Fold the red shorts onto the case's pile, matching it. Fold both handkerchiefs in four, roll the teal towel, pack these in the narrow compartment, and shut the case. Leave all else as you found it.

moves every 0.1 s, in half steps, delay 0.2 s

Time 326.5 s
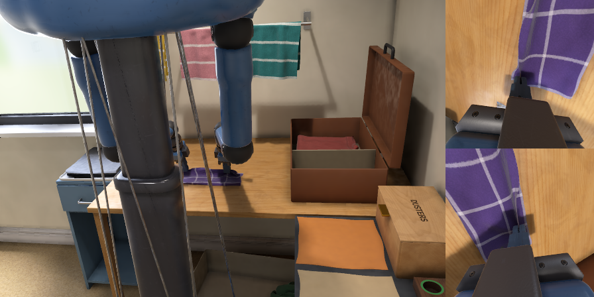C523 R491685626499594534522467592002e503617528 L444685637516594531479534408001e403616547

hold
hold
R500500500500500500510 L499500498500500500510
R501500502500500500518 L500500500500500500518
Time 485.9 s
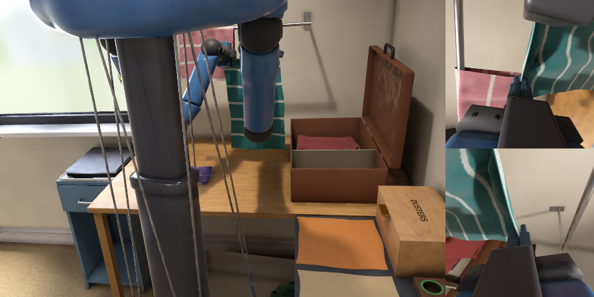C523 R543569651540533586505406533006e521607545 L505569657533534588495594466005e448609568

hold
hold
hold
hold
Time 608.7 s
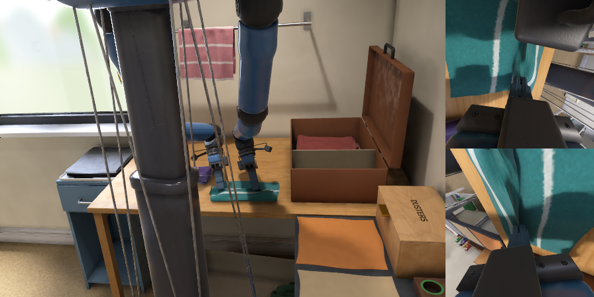C523 R519683580518583447514551585002e517591544 L484683585511584447487449415003e434599559

hold
hold
R499494496499500498500 L499492496496500501500
R498490491497498500500 L501482492493500501500
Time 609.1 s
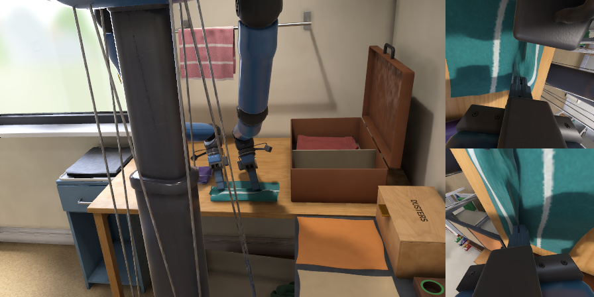C523 R519683580518583447514551585002e517591544 L484683585511584447486449415003e434599559

R497490490496498501500 L500478490491500502500
R497488490 L498480486491500502500
R497488490497500500500 L498482486491500502500
R498492488497500500500 L500484484491500502500
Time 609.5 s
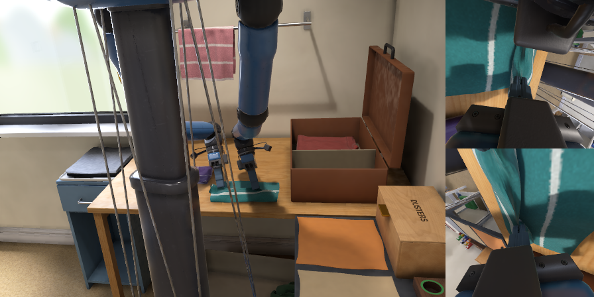C523 R518681578518582445513553584002e517593542 L484679583510581443487444418003e434599558

R498494486496500501500 L499490483493500501500
R497494484 L496494477494500502500
R497496484 L497496474494500502500
R496496483497500500500 L497496474494500499500
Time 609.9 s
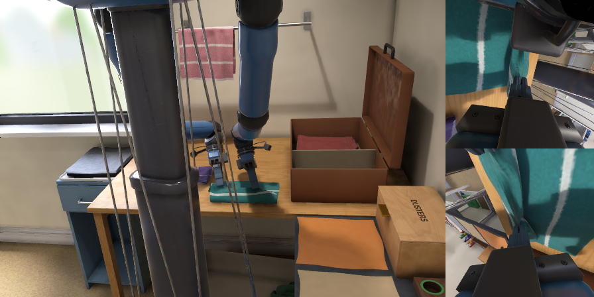C523 R518679575518581444513555583002e517594539 L484677578509578438488439422003e433600557

R497496484 L497498474494500499500
R497498484 L497500471494500502500
R497498481497500500500 L497498471494500502500
R499498483 L497498474494500499500
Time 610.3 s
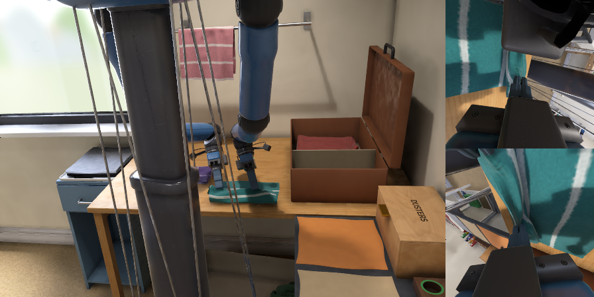C523 R517679572518580443513556582002e517596535 L483676573509576435488436424003e432600555

R497498484498500501500 L496500477494500499500
R497498484 L496504477493500501500
R498500488497500500500 L497508481493500501500
R498502491 L500510487496500501500
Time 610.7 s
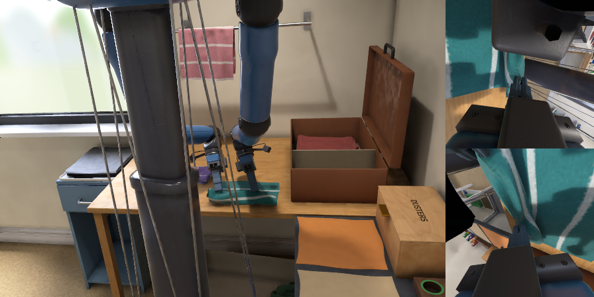C523 R517678568518579442512557581002e517597531 L483677568508573432489433427003e430601553

R499502496498500501500 L499512493494500502500
R500504497498500501500 L499512498493500501500
R500504500497500500500 L500510503494500499500
R500504503 L501506507496500501500
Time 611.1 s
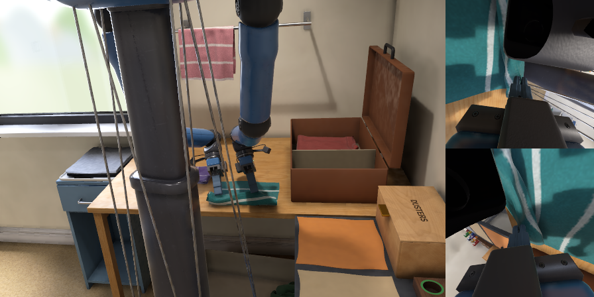C523 R517679567517578440512558580002e517597532 L482679566508569428489429430003e432600555

R501502507498500501500 L499506511496500501500
R501502507 L500504516496500501500
R501504507 L500504516
R502506506499500498500 L502504514498500501500
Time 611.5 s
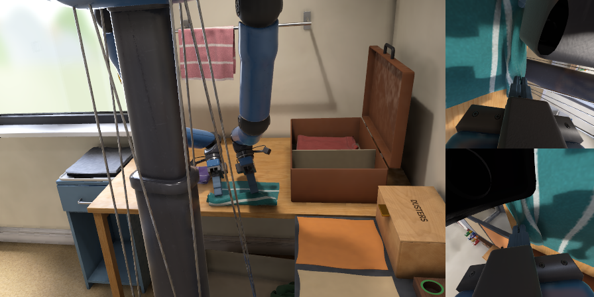C523 R517680568517578439512560579002e517596535 L482681568508567426489427433003e435599559

R502504509 L500504513
R502504509 L502502514
R502504509 L502504514
R500504510 L502504514
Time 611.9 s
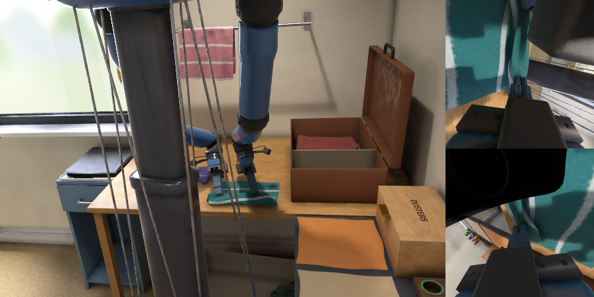C523 R517681570518577439513560579002e517594538 L483682572507566425490426433003e438598563

R502504509 L503504513
R502506509 L503504513502500499500
R502506509 L503504513504500499500
R501504507 L502506512504500499500
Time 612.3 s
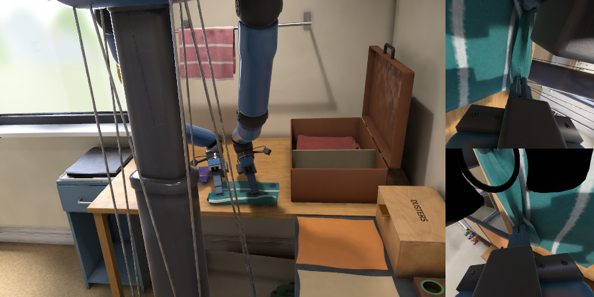C523 R517682572518577439512560579002e516593542 L483683575508567426490426433003e440596567

R499504508501500502500 L502506512504500499500
R499504508503500500500 L502506512504500499500
R501504507 L502506512504500499500
R502504506 L502504512504500499500
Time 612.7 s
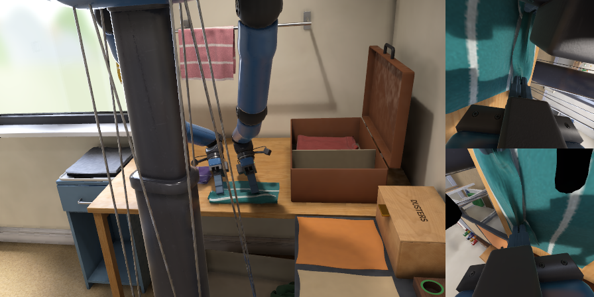C523 R517683574517578439512559580002e516591545 L484684577508569428489429431003e441595568

R502504506 L502502509
hold
hold
hold
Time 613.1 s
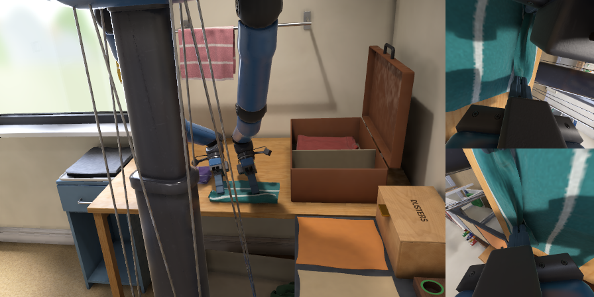C523 R518684575517578440512559580002e516590547 L484685579508570429489430429003e441595569

hold
hold
L500500497
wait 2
L500500500
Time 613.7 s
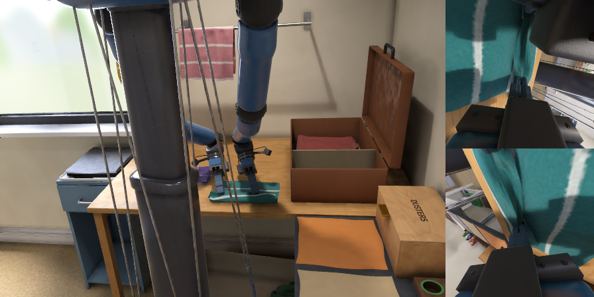C523 R518684575517578440512559580002e516590547 L484685579508570429489430429003e441595569

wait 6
R500484503509500498500 L500484503512502498500
R501468504517502499500 L501468504522502498500
R501460502519502497500 L501460502524500498500
R503460503519500497500 L500460503525500495500
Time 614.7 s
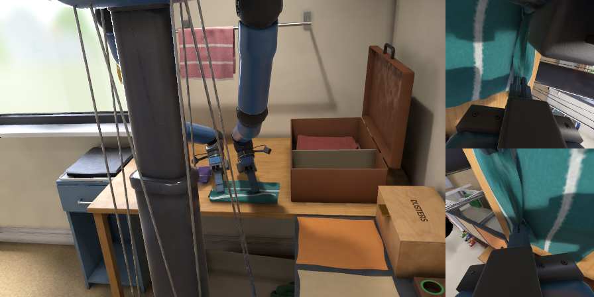C523 R518681576518581445513554583002e517594539 L484681580509576435488436424003e436598562

R502462506519500497500 L501460507525500495500
R503462510517500496500 L502460512523500496500
R503462516516500497500 L504460515520500496500
R505462519516500497500 L504462517520500496500
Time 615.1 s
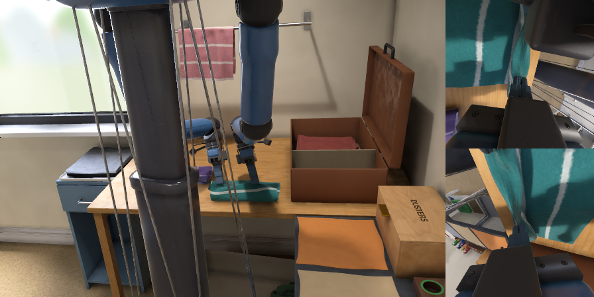C523 R518672577519588457514541590002e518598526 L484672581511586451486452413003e429601551

R507462521517500496500 L505460519520500496500
R507460521517500496500 L507460521520500496500
R507460521516500497500 L506460523522500498500
R506462523516500497500 L506460523522500498500
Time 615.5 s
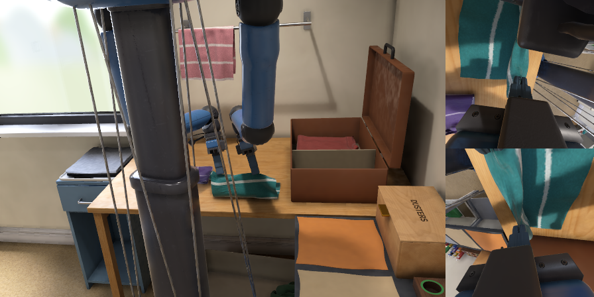C523 R519664581521593469515529595002e519600521 L485664586514593465485467407003e425601546

R506464526516500497500 L508460525520500496500
R506462526516500497500 L506460526520500496500
R506462526519500497500 L506460526520500496500
R507464528519500497500 L507462528519500497500
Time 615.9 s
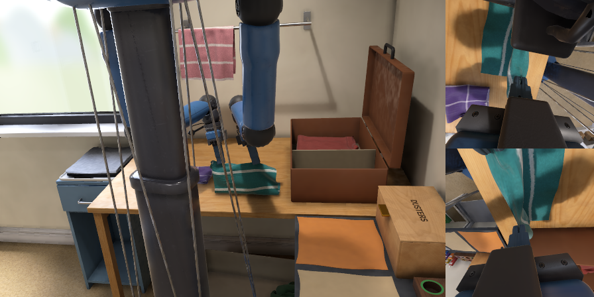C523 R521655587523595480516516597002e519600519 L487655591516597480485482403003e423602544

R509464529517500496500 L508462532519500497500
R510466534516500497500 L508462535519500497500
R509468536516500497500 L509466536519500497500
R509468539517500496500 L509468539517500496500
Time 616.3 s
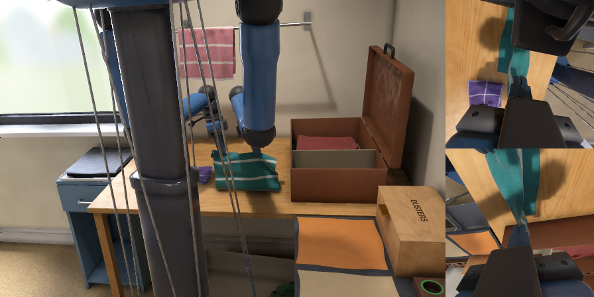C523 R523647593525597493516503599002e519600519 L488646598518598494485497401003e424602544

R509468539517500496500 L510466541517500496500
R509468536517500496500 L510466541517500499500
R509468536519500497500 L509466539517500499500
R511468538517500499500 L509466539517500496500
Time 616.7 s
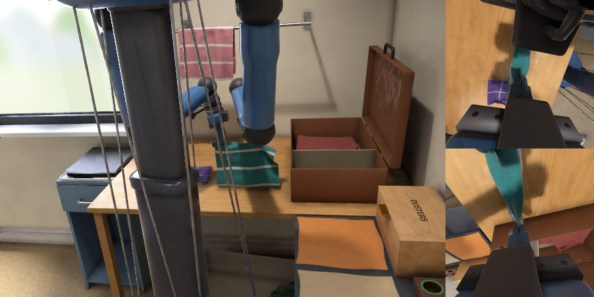C523 R525640602527596506516489598002e519600521 L491639607520598507485510402003e426601546

R511468538516500497500 L509466539517500496500
R509468539517500496500 L510466541516500497500
R509472539516500497500 L510470541516500497500
R509476539516500497500 L510474541516500497500
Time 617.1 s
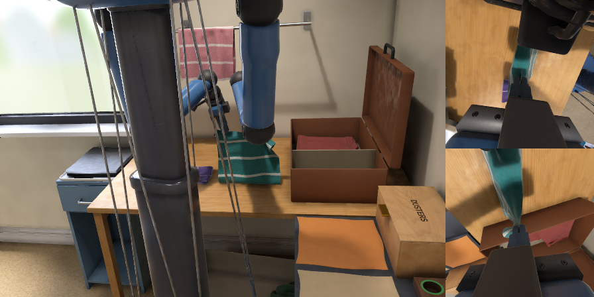C523 R527633610529594519515476596002e519599523 L493631616522596519485523404003e428601549

R509480539513500497500 L509480542514500498500
R509484539512500498500 L509486539512500498500
R510490541512500498500 L509490539512500498500
R510492541512500498500 L509490542512500498500
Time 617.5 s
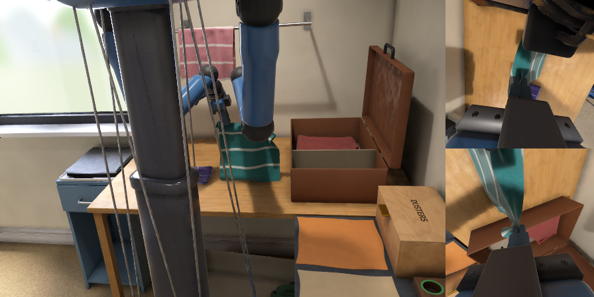C523 R529629619530591528515467593002e519598527 L495627625523593529485533407003e431601552

R509492542509500498500 L509494542510500500500
R508496540509500498500 L509496542509500498500
R509494542510500500500 L509494542509500498500
R510494541510500500500 L508494540509500498500
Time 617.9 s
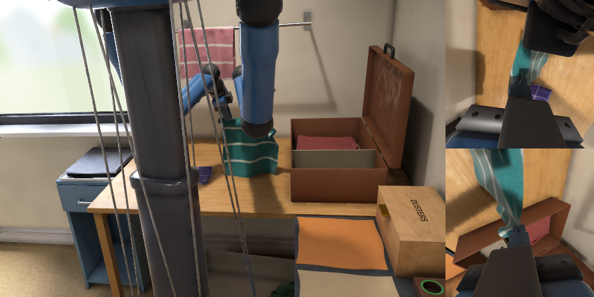C523 R531628629532588534515460590002e519597532 L497625634525590536485540410003e433600556

R509494542509500498500 L510494541512500498500
R508496538509500498500 L508494538510500500500
R505496522 L505496522
L501498507502500499500
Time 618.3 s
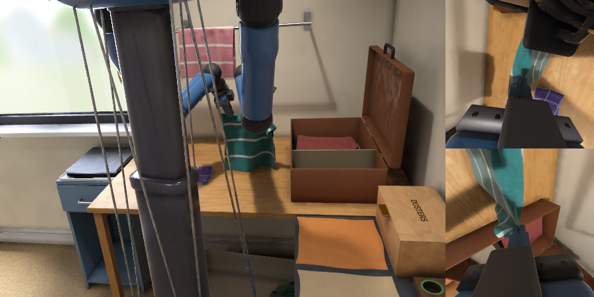C523 R533627638532586540514454587002e519595537 L499624643525587542486546413003e436599560

hold
R499498498
hold
hold
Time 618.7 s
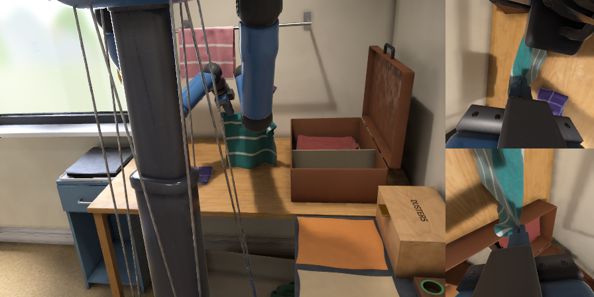C523 R533627639532585541514453587002e519595537 L499624644526587543486547413003e436599560

hold
hold
hold
hold
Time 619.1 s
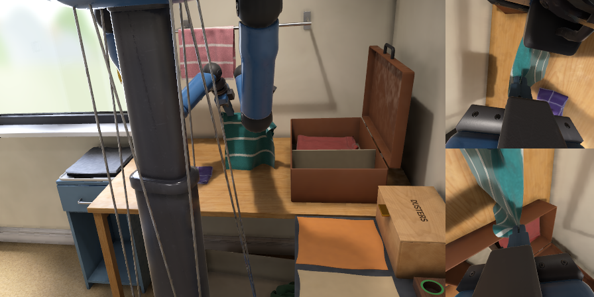C523 R533627639532585541514453587002e519595537 L499624644526587543486547413003e436599560

hold
hold
hold
hold
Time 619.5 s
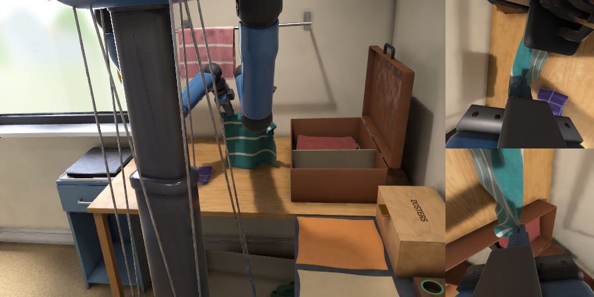C523 R533627639532585541514453587002e519595537 L499624644526587543486547413003e436599560

hold
hold
hold
hold
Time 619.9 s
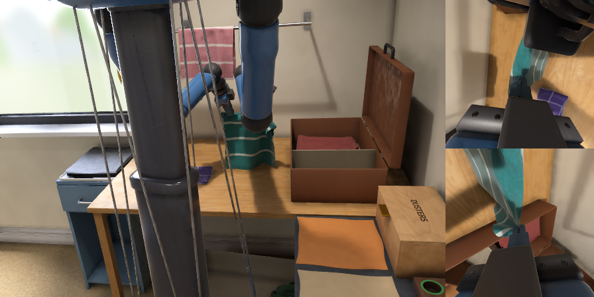C523 R533627639532585541514453587002e519595537 L499624644526587543486547413003e436599560

hold
hold
hold
hold
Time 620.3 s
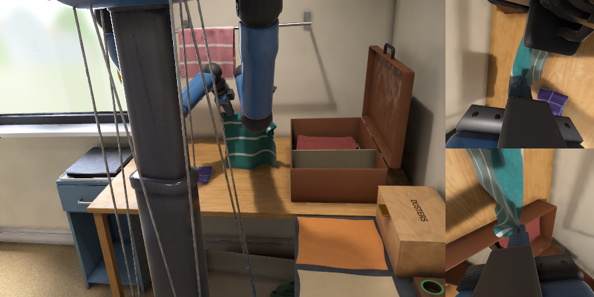C523 R533627639532585541514453587002e519595537 L499624644526587543486547413003e436599560

hold
hold
hold
hold
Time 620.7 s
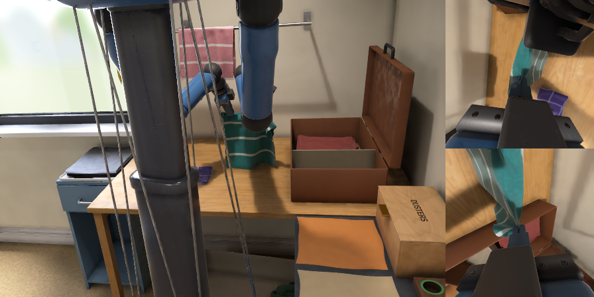C523 R533627639532585541514453587002e519595537 L499624644526587543486547413003e436599560

R502498509502500499500 L503496510502500499500
R503494519 L505494519503500500500
R505494525504500499500 L504494523503500500500
R505494525 L504494523504500499500
R504496520 L504494520
